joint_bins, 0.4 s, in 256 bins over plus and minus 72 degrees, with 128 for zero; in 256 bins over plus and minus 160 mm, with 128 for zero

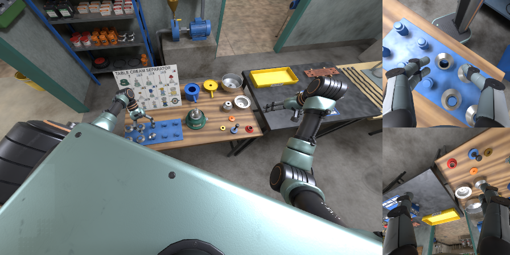R joints 31 5 91 7 -106 -94, 608 -261 307, 27 3 -96, -9 100 0, 126, tips 0 -75 146, 12 74 147, -12 74 147. L joints 9 37 61 59 -102 -46, 349 427 103, -31 -47 -83, -88 48 6, 62, tips 0 40 146, 12 -39 146, -12 -40 147. Torso joints 862. Base. Camera 113 24 843, 42 17 -89, 37 -93 0

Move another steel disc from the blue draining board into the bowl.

128 128 128 128 128 128 255 128 128 128 128 128 128 128 128 128 131 125 121 124 132 123 126 128 128 128 128 128 128 128 128 128 128 128 128 128
